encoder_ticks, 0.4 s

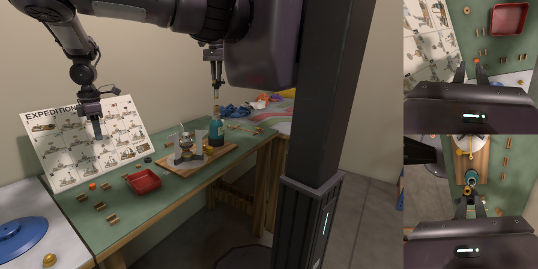R joints 130 27 -113 122 -68 28 -99, 377 -70 332, 0 0 -100, 97 23 0, 17. L joints 116 73 -132 98 -72 5 -164, 436 434 181, 0 0 -100, -99 12 0, 22. Torso joints 839. Base. Camera -323 558 434, 74 -57 -36, -62 -79 -4
3531,2351,764,3438,1279,2369,918,17,3363,2876,549,3161,1230,2102,187,22,839,0,0,2048

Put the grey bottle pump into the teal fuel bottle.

3488,2339,738,3431,1300,2316,916,0,3363,2875,549,3160,1231,2103,187,22,839,0,0,2048
